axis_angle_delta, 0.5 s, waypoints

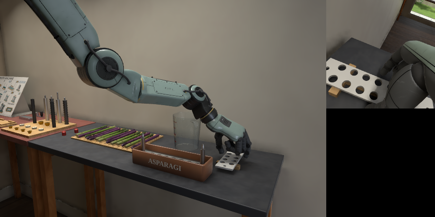R 702 -303 32, 34 1 -94, 7 -100 2, 46, tips 20 12 148, 20 101 150, 8 53 90, -13 48 80. Base. Camera -129 -569 354, 80 56 -18, 57 -82 0

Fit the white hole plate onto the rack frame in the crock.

position: 0.3 0.0 -0.9; rotation: 0.01 -0.88 -0.47 0.1; gripper: 4.6; thumb: 0.0 0.0 0.0; index: 0.0 0.0 0.0; middle: 0.0 0.0 0.0; ring: 0.0 0.0 0.1
